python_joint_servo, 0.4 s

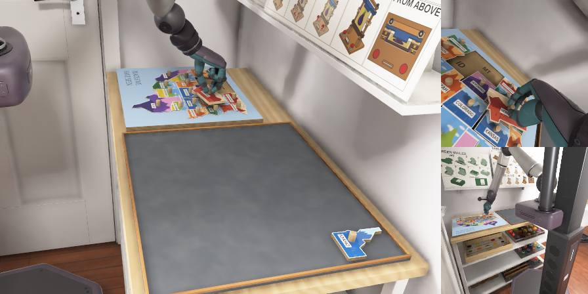R joints -15 53 4 99 56 -17 -43, 608 157 59, 4 0 -100, 100 -1 4, 3, tips 14 37 124, 24 57 125, 6 54 125, -10 43 56, -22 42 51. Torso joints 720. Base. Camera 165 -879 511, 37 79 -49, 92 -39 6
arm.servo_j([-0.264, 0.919, 0.077, 1.720, 0.982, -0.301, -0.751])
arm.gripper.move(0.003)
arm.move_thumb(0.014, 0.037, 0.124)
arm.move_index(0.024, 0.057, 0.125)
arm.move_middle(0.006, 0.054, 0.125)
arm.move_ring(-0.010, 0.043, 0.056)
arm.move_little(-0.022, 0.042, 0.051)
torso.move(0.720)
base.move(0.000, 0.000, 0.000)

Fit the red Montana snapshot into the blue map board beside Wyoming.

arm.servo_j([-0.400, 1.048, 0.071, 1.399, 1.717, -0.413, -1.312])
arm.gripper.move(0.000)
arm.move_thumb(0.015, 0.045, 0.121)
arm.move_index(0.022, 0.051, 0.123)
arm.move_middle(0.006, 0.051, 0.123)
arm.move_little(-0.021, 0.042, 0.051)
